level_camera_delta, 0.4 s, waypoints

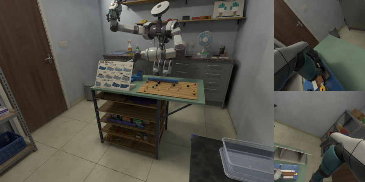R -244 -99 1715, 0 100 0, -63 0 -78, 119, tips 21 -14 152, 30 130 154, 6 130 155. L -105 475 1658, -12 99 1, 84 10 -53, 3, tips 18 -50 150, 33 -73 154, 9 -74 153. Base. Camera 1395, -2 41 91, 100 4 0

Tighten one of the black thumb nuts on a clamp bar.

R500500500500500500500t500500500 L501504501500501500527t504519504i500493501m501494502 B500500500
